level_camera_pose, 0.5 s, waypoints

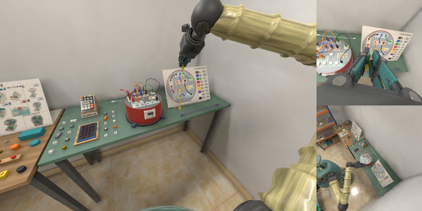R 127 113 577, -7 67 74, 100 0 9, 10. Base. Head -18 34. Camera 495, 0 56 83, 100 0 0
R532528394493567574600500509010 B500500500 E500500

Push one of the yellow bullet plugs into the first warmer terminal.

R532528394493567574600500509008
